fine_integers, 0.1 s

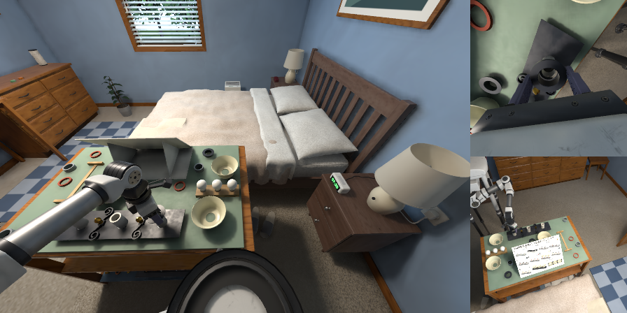R 507 287 116, 0 -1 -100, -76 -64 0, 65. Base. Head 0 45. Camera 251 0 659, 71 0 -71, 0 -100 0
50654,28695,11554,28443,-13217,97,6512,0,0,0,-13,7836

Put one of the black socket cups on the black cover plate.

50654,28685,10254,28515,-13251,40,5547,-4,25,0,-16,7835
